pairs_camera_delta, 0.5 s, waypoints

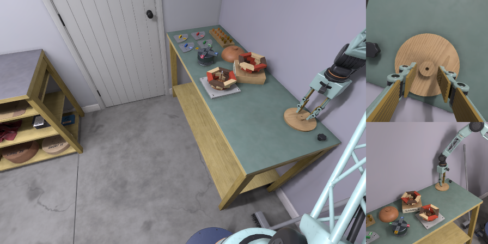R 687 -55 971, 0 62 78, -53 -66 53, 50. Base. Camera 795, 0 -62 -78

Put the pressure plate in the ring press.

position x=-1 y=+17 z=+21 rotation rx=-0.1 ry=+0.1 rz=-0.1 | base forward=+0 left=+0 turn_left=+0.0
